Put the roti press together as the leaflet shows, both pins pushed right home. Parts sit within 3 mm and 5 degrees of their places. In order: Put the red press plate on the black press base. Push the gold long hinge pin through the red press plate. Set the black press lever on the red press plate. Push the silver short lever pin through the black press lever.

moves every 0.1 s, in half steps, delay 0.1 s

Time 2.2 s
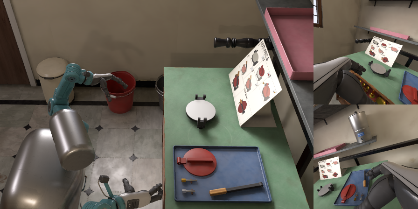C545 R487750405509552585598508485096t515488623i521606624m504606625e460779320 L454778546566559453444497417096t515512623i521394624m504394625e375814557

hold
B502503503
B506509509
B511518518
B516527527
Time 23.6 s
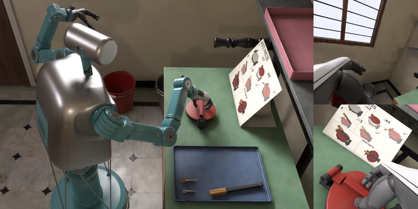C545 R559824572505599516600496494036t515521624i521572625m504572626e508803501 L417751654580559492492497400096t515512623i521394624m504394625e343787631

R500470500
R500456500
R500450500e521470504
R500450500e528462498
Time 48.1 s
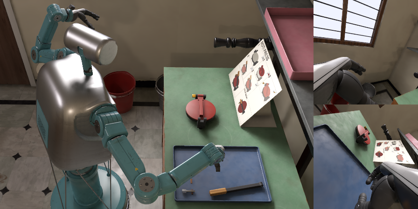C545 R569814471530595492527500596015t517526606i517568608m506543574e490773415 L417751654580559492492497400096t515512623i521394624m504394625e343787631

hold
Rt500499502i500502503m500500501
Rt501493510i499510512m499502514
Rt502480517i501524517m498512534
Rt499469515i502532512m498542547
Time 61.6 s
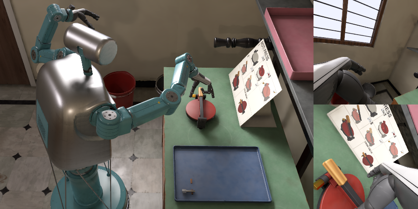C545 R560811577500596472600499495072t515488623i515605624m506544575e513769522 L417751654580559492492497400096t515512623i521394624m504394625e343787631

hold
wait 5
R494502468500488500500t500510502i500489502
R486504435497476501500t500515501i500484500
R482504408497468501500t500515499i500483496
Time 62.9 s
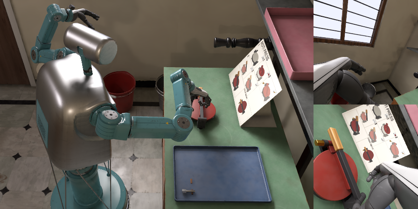C545 R553813546511595471594500534032t516514611i516576608m506544575e525776483 L417751654580559492492497400096t515512623i521394624m504394625e343787631

R475506395494462504500t501512492i501490498
R476506393496462503500t501510498i501495500
R478504394496462503500t500505500i500495500
R477504396496462503500t500501500
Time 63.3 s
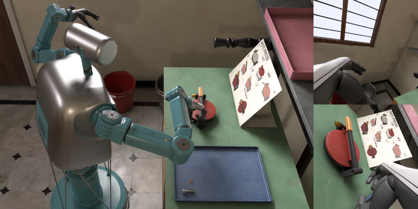C545 R548814524518594472581502559018t517524607i517569608m506544574e521775453 L417751654580559492492497400096t515512623i521394624m504394625e343787631

R477506396496462503500i500498500
R475506395496462503500t500501500
R475504395496462503500t500502500
R477506396496462503500t500502499i500497499m500500499
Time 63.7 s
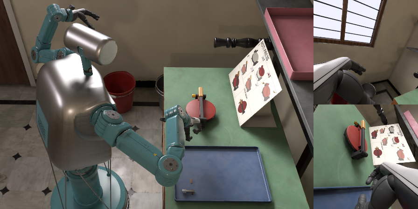C545 R544815504524594475563504577017t517524607i517568608m506543574e505766425 L417751654580559492492497400096t515512623i521394624m504394625e343787631

R478506394496462503500t500502500i500499500m501500500
R478506394496464503500t500502499i500498499
R477506396496464503500t501501500i500501500m500500501e390434446
R478506399496462503500e401442465
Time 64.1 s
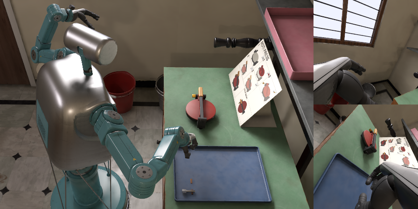C545 R538816482529594480539508592013t517527606i517566607m507543574e481751409 L417751654580559492492497400096t515512623i521394624m504394625e343787631

R479504400496462503500e411448477
R480506402497464501500e424460486
R481510405496466500500e436482490
R483528415497468501500
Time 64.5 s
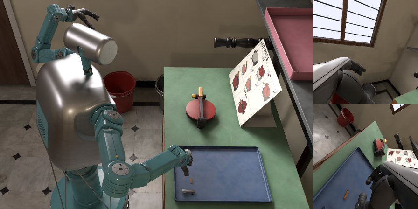C545 R534818461533593486514510598014t518526606i517567607m506543575e464743405 L417751654580559492492497400096t515512623i521394624m504394625e343787631

R484552429497472501500
R490564454497482501500
R494564481
R499546497
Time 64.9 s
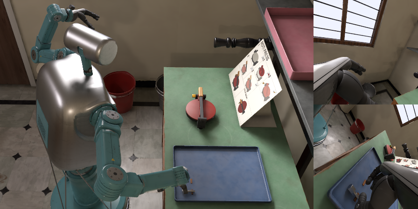C545 R532830451534593489501511599014t518526606i517567607m506543575e463747404 L417751654580559492492497400096t515512623i521394624m504394625e343787631

hold
hold
hold
R500514500
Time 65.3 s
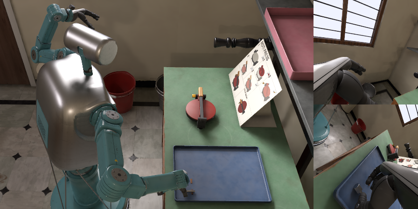C545 R532832451534593489501511599014t518526606i517567607m506543575e464748404 L417751654580559492492497400096t515512623i521394624m504394625e343787631

R500528500
R498528499
R498522499
hold
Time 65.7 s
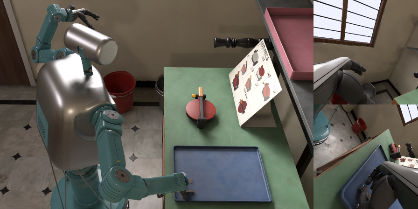C545 R532838451534593489501511599014t518526606i517567607m506543575e466749405 L417751654580559492492497400096t515512623i521394624m504394625e343787631

hold
R500500500
hold
Rt500502500i500498500
Rt500505500i500496500
Ri500496500
Ri500495500
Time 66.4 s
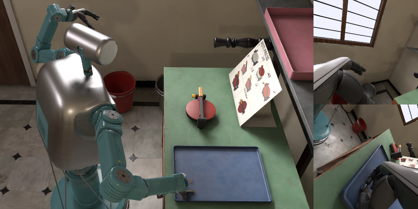C545 R532838451534593489501512599009t518530606i518564607m506543575e466749405 L417751654580559492492497400096t515512623i521394624m504394625e343787631

Rt500502500i500495500
Ri501495500
Rt500502500i501495500
Rt500500499i500499499m500500499
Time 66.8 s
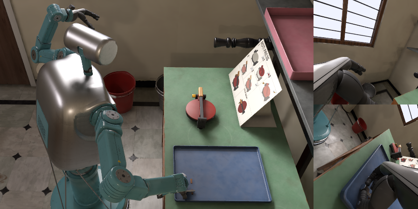C545 R532838451534593489501511599005t517531606i518560608m506543575e466749405 L417751654580559492492497400096t515512623i521394624m504394625e343787631

Rt501504497i501496497m500500497
Rt501508495i501493495
R500498500m500500497
R500486500t501509496i502490496m500500497
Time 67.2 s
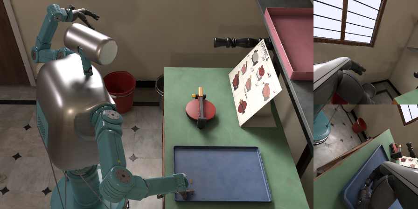C545 R532838451534593489501511599004t518533606i518560607m506543572e466749405 L417751654580559492492497400096t515512623i521394624m504394625e343787631

R500468500m500500497
R500448504m500500497
R500434513m500500497
R501440541502500501500
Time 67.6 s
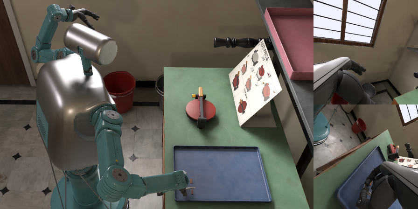C545 R532830451534593489501512599004t518533606i520559608m506543568e462746404 L417751654580559492492497400096t515512623i521394624m504394625e343787631

R503456573505502503500t500509495m500500497
R502478593505502503500
R503494600506502501500m500500497
R504500603506502501500
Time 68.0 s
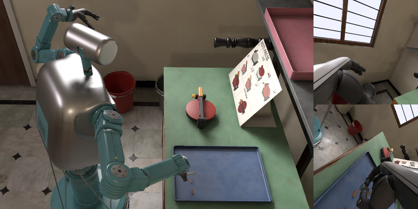C545 R532822467533594491502509600004t518533606i520559608m506544565e471745406 L417751654580559492492497400096t515512623i521394624m504394625e343787631

R504500603506504501500
R502500602508504502500m500501499
R502498602508504502500
R502500602506502501500
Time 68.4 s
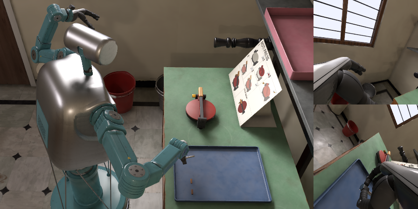C545 R533822489532595495504504600004t518533606i520559608m506544563e486754411 L417751654580559492492497400096t515512623i521394624m504394625e343787631

R502500602506502501500
R502500602506504501500
R502500602506504501500e572552561
R504498603506502501500e570546569
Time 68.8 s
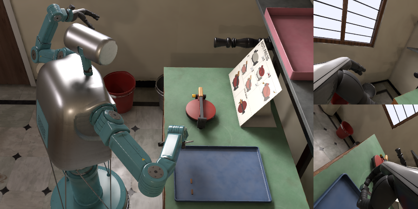C545 R533822512531595498506500600004t518533606i520559608m506544563e502766422 L417751654580559492492497400096t515512623i521394624m504394625e343787631

R505498601506502501500e565542576
R503502600506502501500
R504500598506502501500
R510502590506502501500
